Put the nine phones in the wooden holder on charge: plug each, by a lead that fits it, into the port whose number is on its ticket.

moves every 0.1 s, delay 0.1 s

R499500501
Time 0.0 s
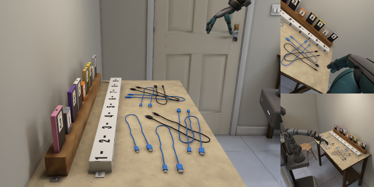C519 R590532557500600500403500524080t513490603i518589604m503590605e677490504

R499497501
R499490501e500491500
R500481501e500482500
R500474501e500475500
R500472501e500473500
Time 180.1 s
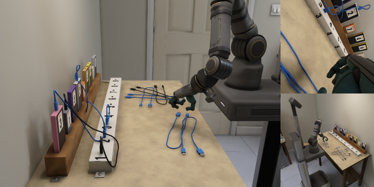C519 R539593474509593535405497531014t514521590i514558591m505537563e574487495

B499458500
B500466500
B500475500
B500485500
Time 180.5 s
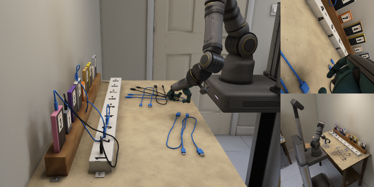C519 R539593491509593535405497531014t514521590i514558591m505537563e573487514

hold
hold
R499510498 B500500500
R498521498500499500500
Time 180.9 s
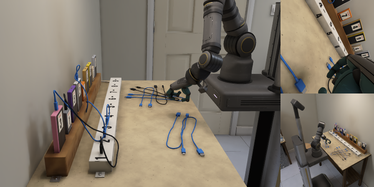C519 R538593493509593535405497531014t514521590i514558591m505537563e573487518

R498529498
R498531497
R499529498
R499524499
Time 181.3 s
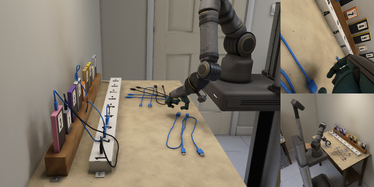C519 R538602492509593536405497531014t514521590i514558591m505537563e568492514

R500516500
R499508501
R498504502
R496504502
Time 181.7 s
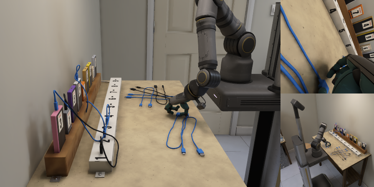C519 R538607492508593535405497530014t514521590i514558591m505537563e564497511

R494505502
R494504503
R496504503
R498503503
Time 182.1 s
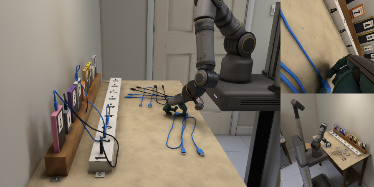C519 R536608492509593535405498531013t514521590i514557591m505537563e563497511

R499502502500499500500t501500501
hold
Ri500501501
hold
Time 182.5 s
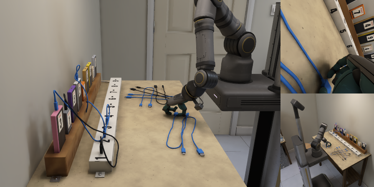C519 R536608492509593535405498530012t514521590i514557591m505537563e563497511

hold
Rt501504501i500497501
Ri500496501
Ri500496501
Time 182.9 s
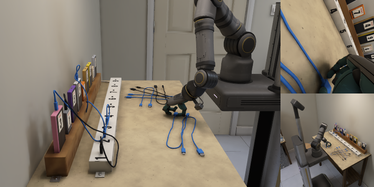C519 R536608492508593535405497530011t514523590i514556591m505537563e563497511

Rt501503500i501495500
hold
Ri501495500
Rt500498500i500499500
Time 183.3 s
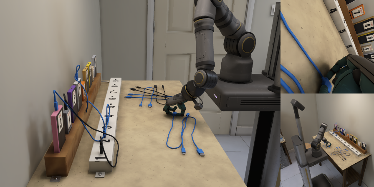C519 R535608492508593535405497530006t514526590i515552591m505537563e563497511

Rt500501499i500497499m500500498
Rt501505498i501495498m500500497
R501502501t501506498i501494498
Rt501506498i501494498m500500497
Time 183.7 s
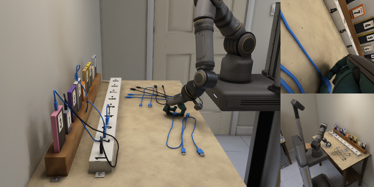C519 R535608492508593535405497530005t514526589i515551590m505537561e563497511

Ri501493498m500500497
Rt501506498
Rm500500497
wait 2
R500491501499501501500t501508497i501492497m500500498
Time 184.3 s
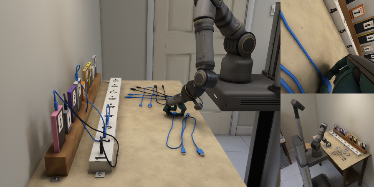C519 R535608492508593535405497530005t514526589i515551591m505537556e563497511

R498479502498503503500t502509497i502491496m500500498
R493469504494510512500t501508497i501492496
R487466507490516520500t501504499i501495498m500501498
R480471510486520526500t500503499i501496499
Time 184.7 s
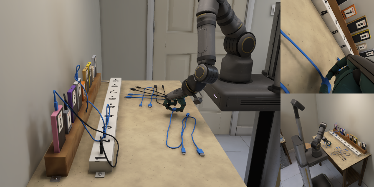C519 R533600493501596529408489539005t515526590i515551591m506537553e568492514

R474477512484521529500
R469484513483521530500t500505498i501495497
R466488513482520530500t500506498i500494497
R465491514481519530500t501507497i501493496
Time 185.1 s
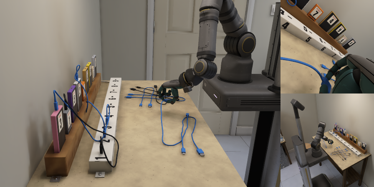C519 R525594496477596515425473560005t515526590i515551591m505538552e570490515

R464493514480519530500t501508497i502492496
R463494515479518531500t501509496i502491495
R463494514478518530500t501510496
R463494514478517530500t501511495i501489494
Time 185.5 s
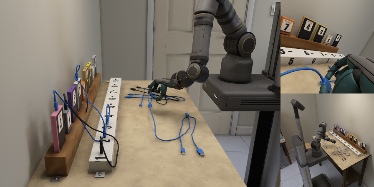C519 R511592500447585501451468581005t515526590i516551591m505538552e567492514

R463494514477517530500
R462495514477516530500
R462497513477516530500
R463503511476515530500
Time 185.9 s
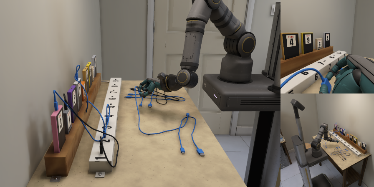C519 R498589504422562494478480595005t515526590i515551592m505538552e562498513

R466509508477513529500
R476508506484509521500
R487505503
R496501501497501505500t501509496i502491495
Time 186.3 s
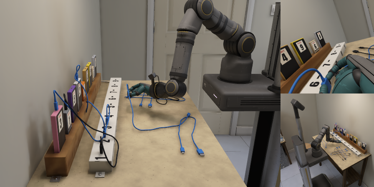C519 R487590506406535495495499600005t515526590i515551592m505538552e555507511

Rt500506498i501494497
R500500501t500505499i501495498
hold
Rt501505498
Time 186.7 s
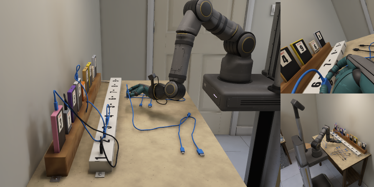C519 R486590506406532495495500600005t514526590i515551592m505538552e554509510

hold
hold
hold
R491499495499501499500t500506498i501493497
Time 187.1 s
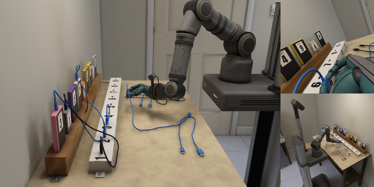C519 R486591506406533495495500600005t514526590i515551592m505538552e554509510

R482499489497503499500t501509496i502490495m500500501
R475499485496503499500t501510495i502489494
R473500484496503499500t501511495
R472499484496503499500
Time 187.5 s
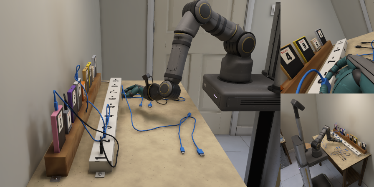C519 R481590502406533497498503600005t514526590i515551592m505538553e553510510

R473500484497503498500m500500499
R477503489
R483505494499501499500
R490504499t502513493i503487492
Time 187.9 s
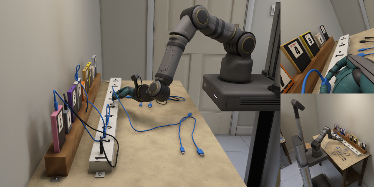C519 R472591497406535499501506600005t514526591i515551592m505538552e551517508

Rt501511495i502489494
hold
hold
R500500501501500500500
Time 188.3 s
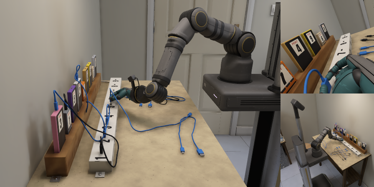C519 R470592497406535499501506600005t514526591i515551592m505538552e550518508

R501500501503500500500
R501501501
R500502501
R500503501
